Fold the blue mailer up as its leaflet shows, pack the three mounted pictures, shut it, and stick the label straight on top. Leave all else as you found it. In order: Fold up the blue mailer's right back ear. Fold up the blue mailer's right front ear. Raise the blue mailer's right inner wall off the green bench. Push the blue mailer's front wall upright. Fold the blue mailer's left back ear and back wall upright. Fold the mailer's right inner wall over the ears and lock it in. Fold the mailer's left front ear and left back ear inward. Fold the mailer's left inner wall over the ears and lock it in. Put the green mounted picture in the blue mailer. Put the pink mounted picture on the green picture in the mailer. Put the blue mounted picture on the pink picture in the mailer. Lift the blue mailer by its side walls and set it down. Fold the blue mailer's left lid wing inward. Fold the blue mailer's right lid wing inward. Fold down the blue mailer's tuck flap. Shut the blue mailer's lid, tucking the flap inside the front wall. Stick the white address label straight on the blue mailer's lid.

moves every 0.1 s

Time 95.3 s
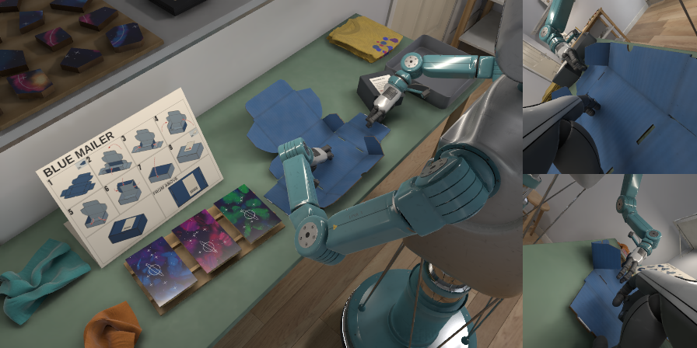C550 R598762519470594487438470427031t517515608i516578608m506544575e685702516 L544766470492599511432502427096t515537605i521370607m505370608e539713380

R496493496
R495490495 Li500501500
R493487493t499504498
R492485492
R492484492498499499500
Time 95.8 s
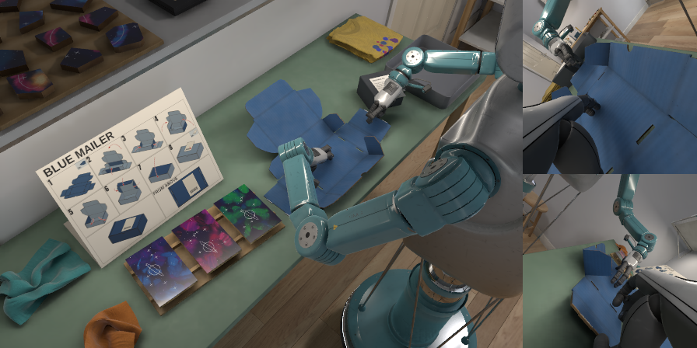C550 R596755518470594487438470427029t516517606i516578608m506544575e686700518 L544766470492599511432502427096t515537605i521370607m505370608e539713380

R493485492 Lm502509505
R494487494t499502499
R496492496 Lt502490508
R498497500t500498501
Rt500497501
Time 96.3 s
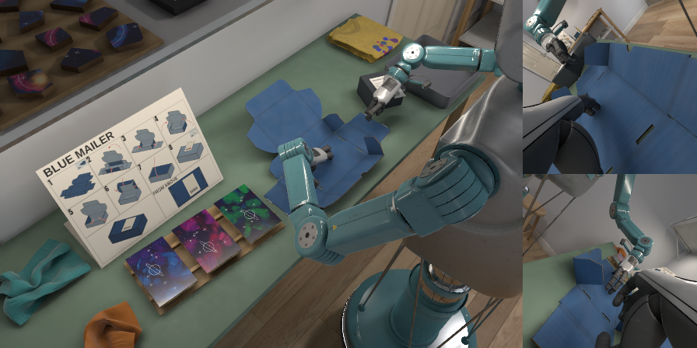C550 R595751515471595486438470427027t516519606i516578608m506544575e686698519 L544766470492599511432502427096t515537605i521370607m504370608e539713380

hold
R500501501500500499500
R504505506501501493500
R508510511503501488500
R509514513504501486500 Li500501501
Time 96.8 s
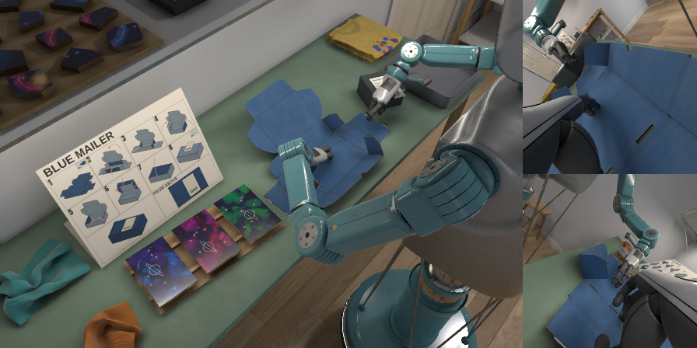C550 R597754519482598489435479427029t516517607i516578608m506544575e684697520 L544766470492599511431502427096t515537605i521370607m504370608e539713380

R508517511504501486500
R504524507504501489500
R502530505505500493500t500498500e489504499
R502531504 Lt503490508
R497517499
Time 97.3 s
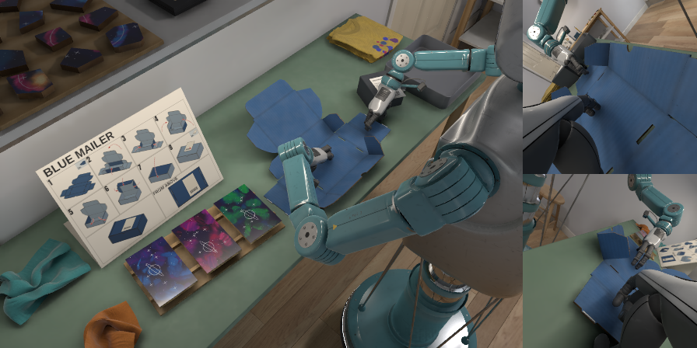C550 R600766521496600495432494427029t516517607i516577608m506544575e679698520 L544766470492599511431502427096t515537605i521370607m504370608e539713380

R495507495
R495503495500500500500
R495503495
R495503495499500500500
R497501496495500504500
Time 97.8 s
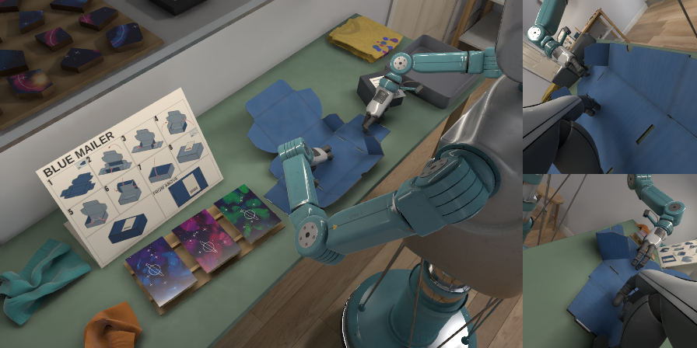C550 R598766519495600495432493427030t516515607i516577608m506544575e678699520 L544766470492599511431502427096t515537605i521370607m504370608e539713380

R498500498490500509500
R499498499487500511500
R499498499488500511500t499502500
R498498498492500507500 Lm502508504
R498499497t499502499
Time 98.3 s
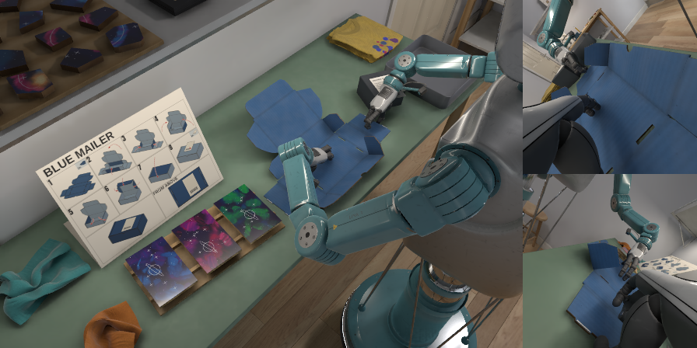C550 R598764519480596479435471430030t516515607i516578608m506544575e679702517 L544766470492599511431502427096t515537605i521370607m504370608e539713380

R497498497t500502499
R497497497t500503499
R497496497 Lm502508505
R497495497
R496495497 Li499500500
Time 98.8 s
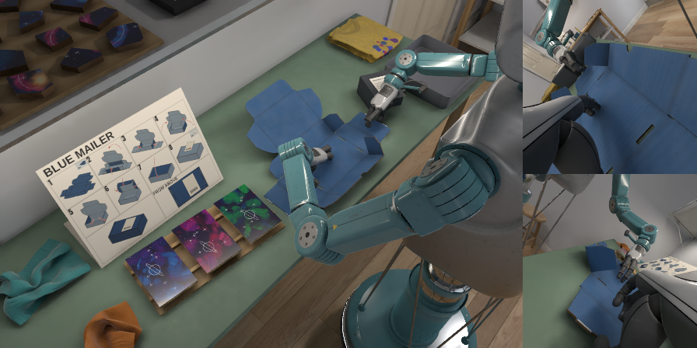C550 R598762519480596479435470430030t516516607i516578608m506544575e680701517 L544766470492599511431502427096t515537605i521370607m504370608e539713380

R496495497
R495491495
R494487494t500503499 Lm502507505
R494485494
R494485494 Li501500500
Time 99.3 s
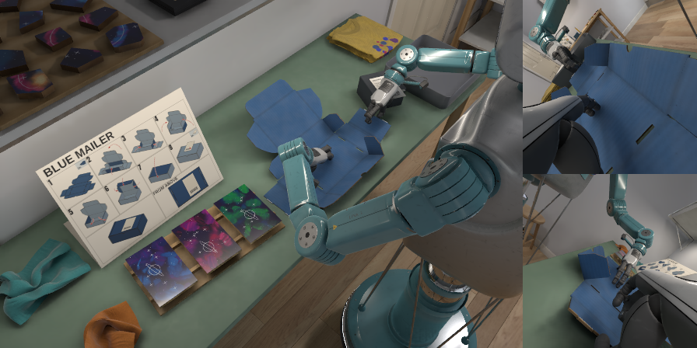C550 R596756517480596479435470430028t516517606i516578608m506544575e681700519 L544766470492599511431502427096t515537605i521370607m504370608e539713380

R494485494
R494486495
R496492496t501501500
R497497498t501500500
hold
hold
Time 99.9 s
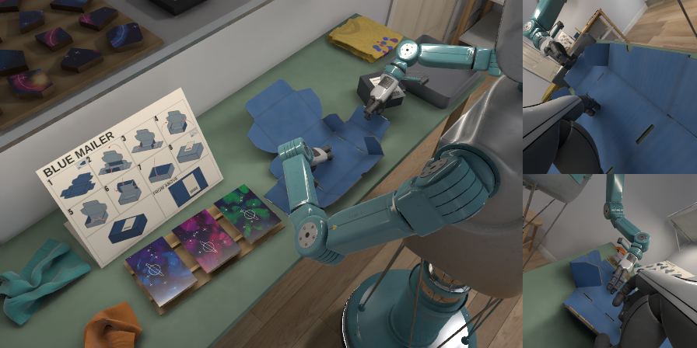C550 R595751516480595478435470430028t516518606i516578608m506544575e682698520 L544766470492599511431502427096t515537605i521370607m504370608e539713380

R494491494e500495503 Lm503507504
R489482489t500499500
R486479485
R485482483 Lm502507504
R484484482
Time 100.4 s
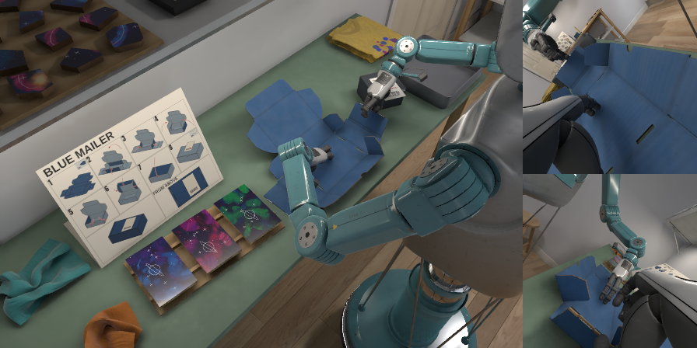C550 R590743510480595478435470430029t516516607i516578608m506544575e680696521 L544766470492599511431502427096t515537605i521370607m504370608e539712380

R483487482
R482490481
R481493481
R480496480
R480499480499500501500 Li499501500
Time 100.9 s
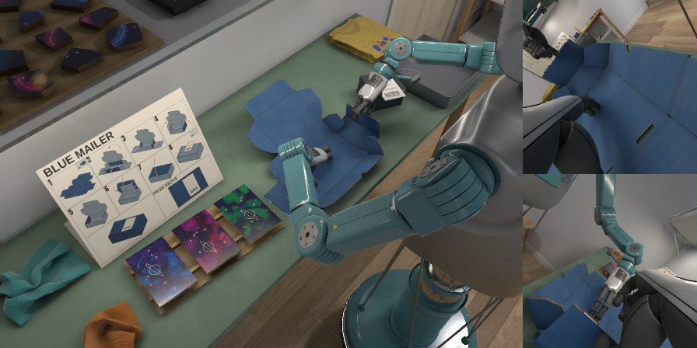C550 R580737500480595478435470430029t516516607i516578608m506544575e674697521 L544766470492599511431502427096t515537605i521370607m504370608e539712380

R480503480497500503500
R481505481495500505500e488509493
R482507481494500505500
R485507485495500504500 Li501500500
R498502499500500500500
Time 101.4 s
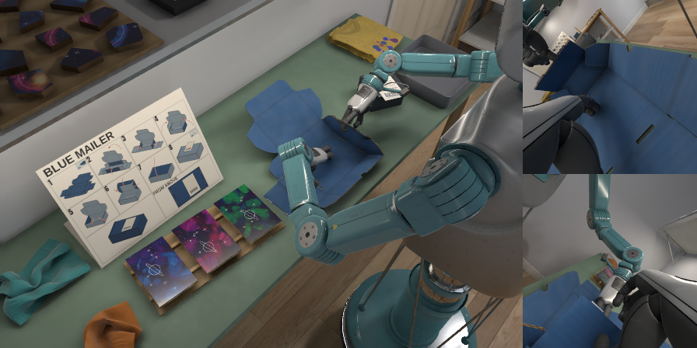C550 R571739489473592471437461433029t516517607i516578608m506544575e667702517 L544766470492599511431502427096t515537605i521371607m504370608e539712380

R513496516506500495500
R521496525506500495500
R523498527503500497500
R523499528501500498500
R521497530
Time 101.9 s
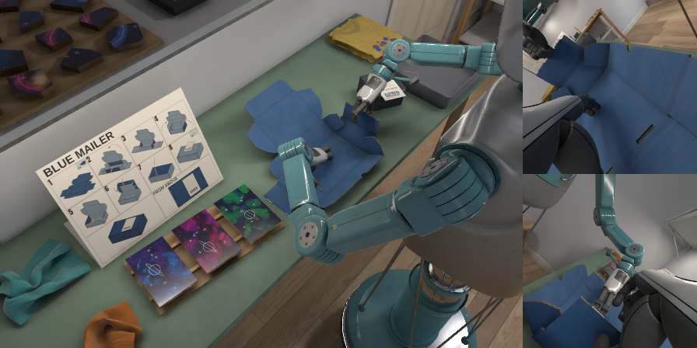C550 R581738501479595478435469430029t516517607i516578608m506544575e675697521 L544766470492599511431502427096t515537605i521371607m504370608e539712380

R518492533 Lm502506503
R515486530501500499500
R515480503504500496500e514482509
R514479474507501493500 L501512497m502506504
R507490460507510492500 L501508497
